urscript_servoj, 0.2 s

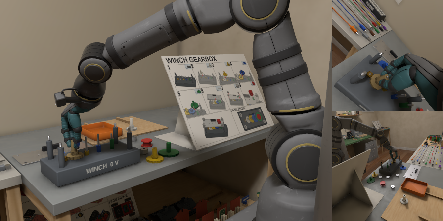R joints -38 11 -4 104 -32 38 55, 481 223 74, 1 0 -100, 100 -1 1, 7, tips 13 29 104, 20 49 105, 6 49 104. Torso joints 387. Base. Camera -160 508 290, 73 -65 -20, -67 -75 -1
servoj([-0.6612, 0.1870, -0.0767, 1.8095, -0.5623, 0.6662, 0.9621])
rq_move(232)
set_thumb([0.013, 0.029, 0.104])
set_index([0.020, 0.049, 0.105])
set_middle([0.006, 0.049, 0.104])
set_torso([0.387])
set_base([0.000, 0.000, 0.0000])

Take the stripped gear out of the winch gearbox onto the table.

servoj([-0.6599, 0.1846, -0.0754, 1.8028, -0.5570, 0.6735, 0.9549])
rq_move(255)
set_thumb([0.014, 0.033, 0.103])
set_index([0.020, 0.048, 0.105])
set_middle([0.006, 0.048, 0.104])
